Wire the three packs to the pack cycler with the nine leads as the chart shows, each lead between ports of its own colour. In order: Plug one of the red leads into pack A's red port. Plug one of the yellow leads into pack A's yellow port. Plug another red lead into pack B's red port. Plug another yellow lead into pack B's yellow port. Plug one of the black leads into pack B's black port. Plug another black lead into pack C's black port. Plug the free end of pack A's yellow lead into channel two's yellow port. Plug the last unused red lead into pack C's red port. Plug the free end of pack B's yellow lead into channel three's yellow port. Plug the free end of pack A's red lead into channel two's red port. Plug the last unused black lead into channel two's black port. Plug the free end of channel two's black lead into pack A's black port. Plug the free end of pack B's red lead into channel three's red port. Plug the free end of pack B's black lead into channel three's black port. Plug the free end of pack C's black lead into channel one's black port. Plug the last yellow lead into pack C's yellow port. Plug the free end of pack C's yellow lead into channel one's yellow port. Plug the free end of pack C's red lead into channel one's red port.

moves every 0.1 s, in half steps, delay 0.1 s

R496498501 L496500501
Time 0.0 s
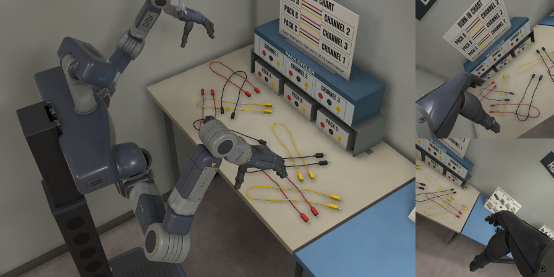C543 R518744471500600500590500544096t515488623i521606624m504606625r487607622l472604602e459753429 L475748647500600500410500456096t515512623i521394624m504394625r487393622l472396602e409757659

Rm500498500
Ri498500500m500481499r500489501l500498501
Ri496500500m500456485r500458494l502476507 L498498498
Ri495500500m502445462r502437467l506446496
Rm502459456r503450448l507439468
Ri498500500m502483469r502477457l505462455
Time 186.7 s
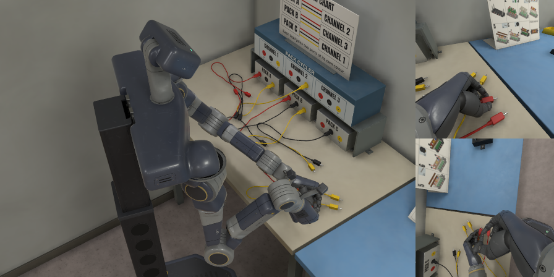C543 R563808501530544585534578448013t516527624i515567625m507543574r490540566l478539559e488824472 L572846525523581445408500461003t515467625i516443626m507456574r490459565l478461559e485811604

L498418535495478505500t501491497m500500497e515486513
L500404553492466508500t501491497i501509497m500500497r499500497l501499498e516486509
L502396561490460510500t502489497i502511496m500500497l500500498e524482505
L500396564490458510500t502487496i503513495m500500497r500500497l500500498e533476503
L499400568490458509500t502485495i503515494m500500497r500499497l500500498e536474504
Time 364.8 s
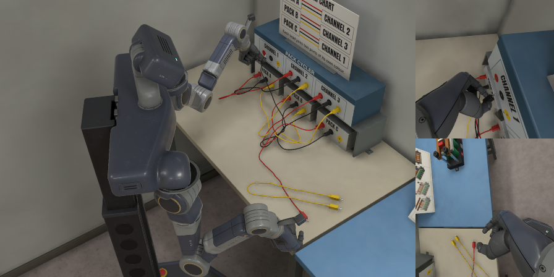C543 R550808476545543578524578443013t515527624i515567625m506543574r490541566l478539560e471825464 L538808696573568493544445429003t516467624i516443625m507455562r490457556l478458551e472799626

hold
hold
hold
Lt502490497
hold
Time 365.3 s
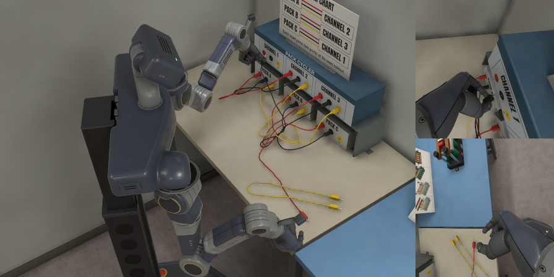C543 R550808476545543578524578443013t515527624i515567625m506543574r490541566l478539560e471825464 L538808696573568493544445429003t516467624i516443625m507455562r490457556l478458551e472799626

hold
hold
hold
hold
hold
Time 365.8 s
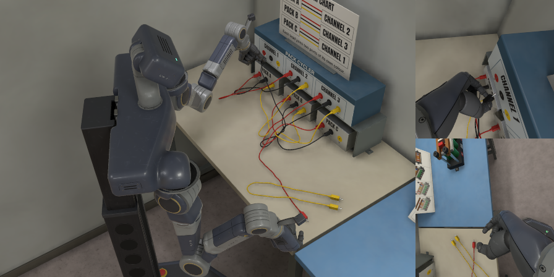C543 R550808476545543578524578443013t515527624i515567625m506543574r490541566l478539560e471825464 L538808696573568493544445429003t517467624i516443625m507455562r490457556l478458551e472799626

hold
hold
hold
hold
hold
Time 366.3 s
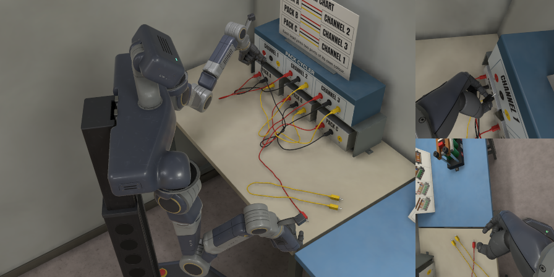C543 R550808476545543578524578443013t515527624i515567625m506543574r490541566l478539560e471825464 L538808696573568493544445429003t517467624i516443625m507455562r490457556l478458551e472799626

hold
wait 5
Lt499490497
hold
hold
hold
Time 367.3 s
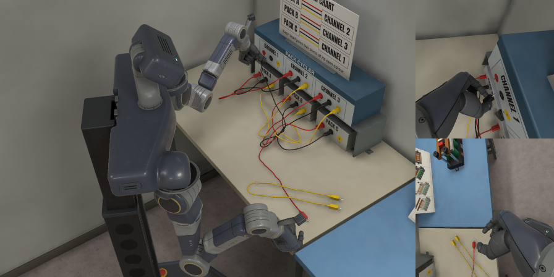C543 R550808476545543578524578443013t515527624i515567625m506543574r490541566l478539560e471825464 L538808696573568493544445429003t517467624i516443625m507455562r490457556l478458551e472799626

hold
hold
hold
hold
hold
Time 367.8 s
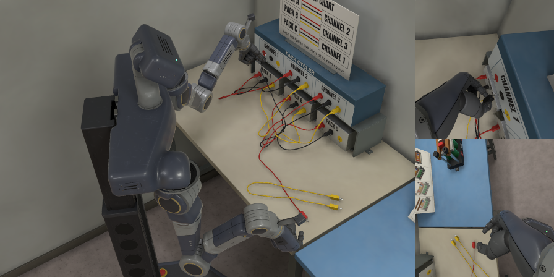C543 R550808476545543578524578443013t515527624i515567625m506543574r490541566l478539560e471825464 L538808696573568493544445429003t516467624i516443625m507455562r490457556l478458551e472799626

hold
hold
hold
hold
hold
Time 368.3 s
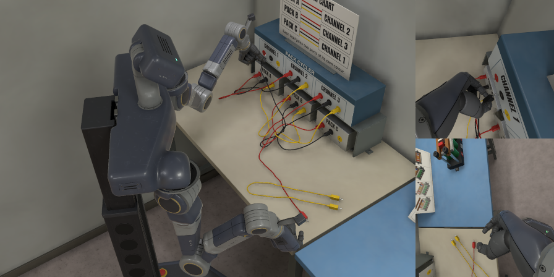C543 R550808476545543578524578443013t515527624i515567625m506543574r490541566l478539560e471825464 L538808696573568493544445429003t516467624i516443625m507455562r490457556l478458551e472799626

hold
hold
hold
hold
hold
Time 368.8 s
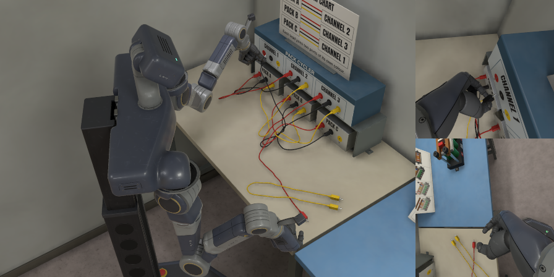C543 R550808476545543578524578443013t515527624i515567625m506543574r490541566l478539560e471825464 L538808696573568493544445429003t516467624i516443625m507455562r490457556l478458551e472799626

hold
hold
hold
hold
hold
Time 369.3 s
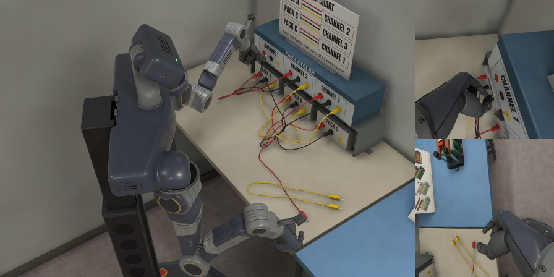C543 R550808476545543578524578443013t515527624i515567625m506543574r490541566l478539560e471825464 L538808696573568493544445429003t516467624i516443625m507455562r490457556l478458551e472799626

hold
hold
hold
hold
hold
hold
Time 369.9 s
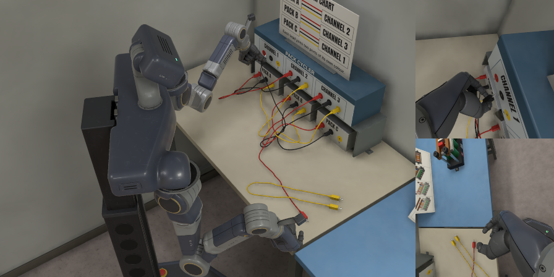C543 R550808476545543578524578443013t515527624i515567625m506543574r490541566l478539560e471825464 L538808696573568493544445429003t516467624i516443625m507455562r490457556l478458551e472799626

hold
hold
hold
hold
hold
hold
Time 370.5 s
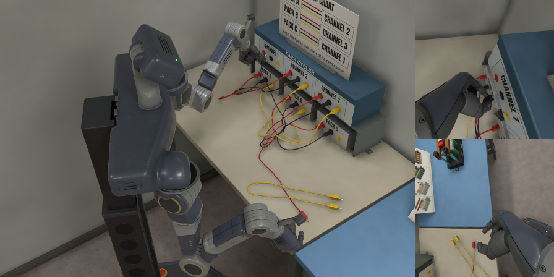C543 R550808476545543578524578443013t515527624i515567625m506543574r490541566l478539560e471825464 L538808696573568493544445429003t516467624i516443625m507455562r490457556l478458551e472799626

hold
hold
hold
L499508496
L501522496
L503536493
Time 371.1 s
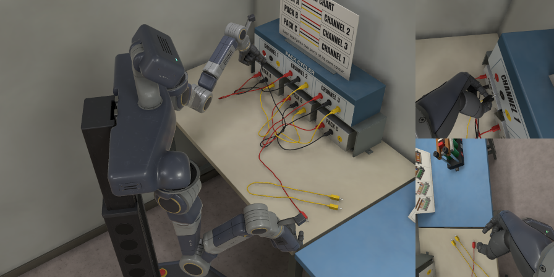C543 R550808476545543578524578443013t515527624i515567625m506543574r490541566l478539560e471825464 L538810695573568493544445429003t516467624i516443625m507455562r490457556l478458551e471800625

L504544489
L506550488
L510548491
L514540497e496506493
L515528503
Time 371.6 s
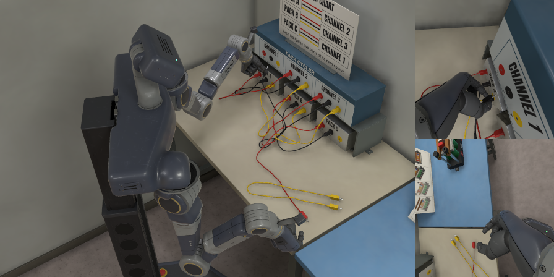C543 R550808476545543578524578443013t515527624i515567625m506543574r490541566l478539560e471824464 L542824694573568493544445429003t516467624i516443625m507455562r490457556l478458551e470805620

L516516507
L518506508
L516500509
L512496506
L503492503t501490497
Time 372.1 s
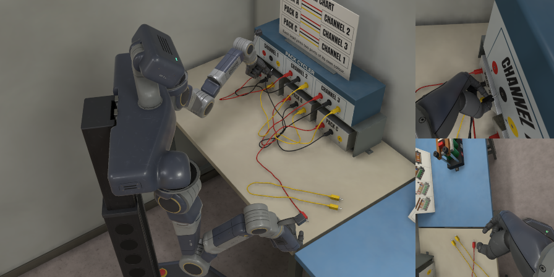C543 R550808476545543578524578443013t515527624i515567625m506543574r490541566l478539560e471824464 L546827696573568493544445429003t516467624i516443625m507455562r490457556l478458551e473803622

L498488502
L495486503
L491484504
L491484504
L493484504
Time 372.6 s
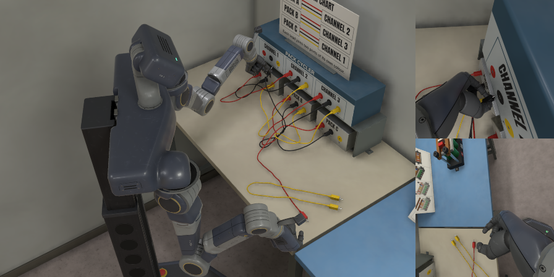C543 R550808476545543578524578443013t515527624i515567625m506543574r490541566l478539560e471824464 L545824698573568493544445429003t516466624i516443625m507455562r490457556l478458551e473801623

L493486504
L493486504
hold
hold
hold
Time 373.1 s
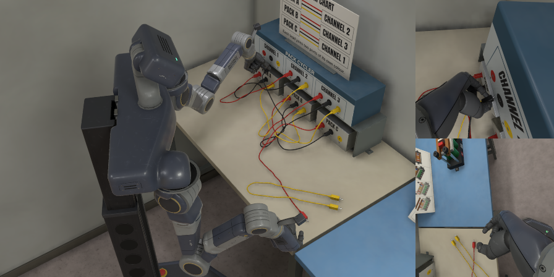C543 R550808476545543578524578443013t515527624i515567625m506543574r490541566l478539560e471824464 L544822699573568493544445429003t517467624i516443625m507455562r490457556l478458551e473800624

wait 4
L496494499t501488497i502513495
L494490501
L494488501
L494490501
L494492499t500487496
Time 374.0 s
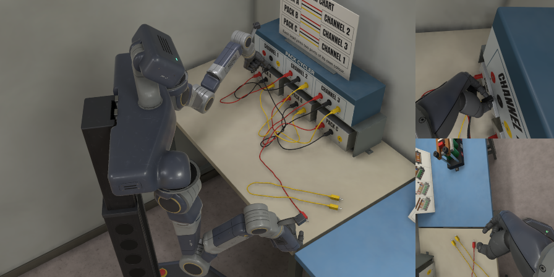C543 R550808476545543578524578443013t515527624i515567625m506543574r490541566l478539560e471824464 L544820699573568493544445429003t517467625i516443625m507455562r490457556l478458551e473800624

L493496495
L488496492t500484494i502515494
L481496488t500487495i502513495
L476496487t500487496
L478496486
